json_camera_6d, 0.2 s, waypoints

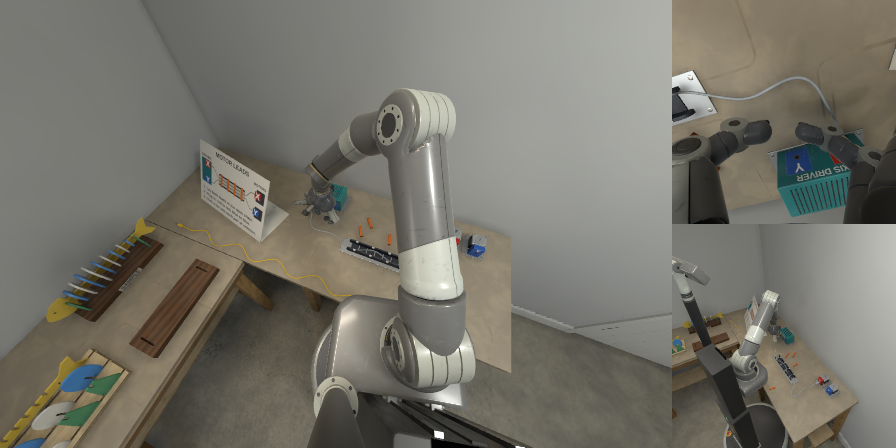R -59 -33 965, -3 49 87, -75 -59 30, 24, tips 0 -25 158, 30 125 157, 0 22 161, -30 124 157. Base. Camera 1693, 0 -53 -85
{"arm": {"position": [-0.059, -0.033, 0.965], "rotation": [-0.660, 0.642, -0.391, -0.751, -0.587, 0.304], "gripper": 0.024, "thumb": [0.000, -0.025, 0.158], "index": [0.030, 0.125, 0.157], "middle": [0.000, 0.022, 0.161], "ring": [-0.030, 0.124, 0.157]}, "base": [0.000, 0.000, 0.000]}

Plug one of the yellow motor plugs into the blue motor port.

{"arm": {"position": [-0.036, 0.000, 0.928], "rotation": [-0.780, 0.531, -0.330, -0.625, -0.686, 0.373], "gripper": 0.024, "thumb": [0.000, -0.025, 0.157], "index": [0.030, 0.125, 0.157], "middle": [0.000, 0.022, 0.161], "ring": [-0.030, 0.124, 0.157]}, "base": [0.000, 0.000, 0.000]}
